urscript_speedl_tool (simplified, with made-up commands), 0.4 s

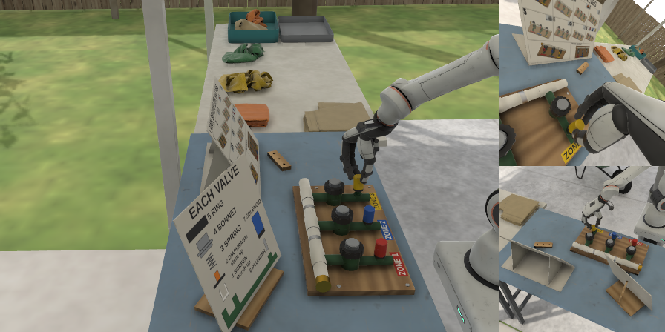R 311 767 1239, 6 99 -12, -46 14 88, 20, tips 21 45 176, 33 87 177, 8 87 178, -14 61 79, -31 59 72. Base. Camera 1723, -1 51 86, 100 1 0

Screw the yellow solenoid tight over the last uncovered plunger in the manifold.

speedl(in_tool([-0.002, -0.010, 0.012, -0.25, -0.01, 0.00]), a=5)
rq_move(244)
set_thumb([0.000, 0.000, 0.000])
set_index([0.000, 0.000, 0.000])
set_middle([0.000, 0.000, 0.000])
set_ring([0.000, 0.000, 0.000])
set_little([0.000, 0.000, 0.000])
set_base([0.000, 0.000, 0.000])
